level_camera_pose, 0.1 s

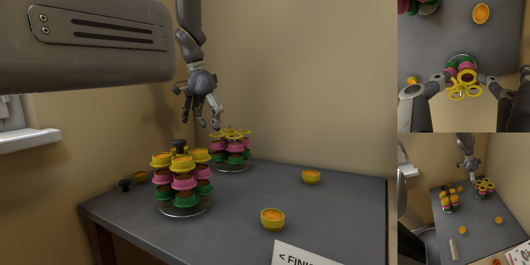R 24 143 790, 15 98 10, -52 -1 86, 55, tips 0 -40 175, 30 118 162, 0 38 178, -30 121 160. Camera 324, -2 22 98, 100 8 0
R506536448515598510448499586055t500500500i500500500m500500500r500500500

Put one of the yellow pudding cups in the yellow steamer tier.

R496543445518598510452500588057t500499500i500506496m500501500r500504497
